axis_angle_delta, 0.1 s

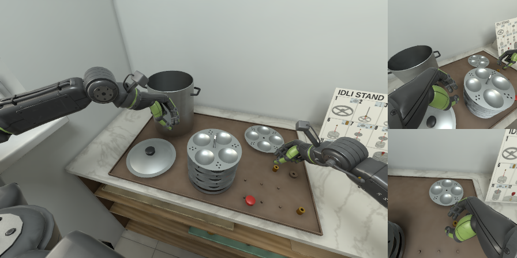R 557 -103 956, -5 50 -86, 97 -19 -17, 25, tips 15 27 124, 24 67 125, 6 67 125, -10 40 66, -21 39 59. L 433 254 1098, 0 -49 -87, -100 0 0, 12, tips 15 -34 124, 24 -60 125, 6 -60 125, -10 -40 66, -22 -39 59. Base. Camera 99 34 1441, 67 29 -68, 40 -92 0

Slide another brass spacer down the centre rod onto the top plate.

right position: 0.4 -1.1 -1.9; rotation: -0.23 -0.92 0.32 7.9; gripper: 2.4; thumb: 0.0 0.0 0.0; index: 0.0 0.1 0.0; middle: 0.0 0.0 0.0; ring: 0.0 0.0 -0.1; little: -0.1 0.0 0.0
left position: 0.0 0.0 0.0; gripper: 1.2; thumb: 0.0 0.0 0.0; index: 0.0 0.0 0.0; middle: 0.0 0.0 0.0; ring: 0.0 0.0 -0.1; little: 0.0 0.0 0.0
base: 0.0 0.0 0.0
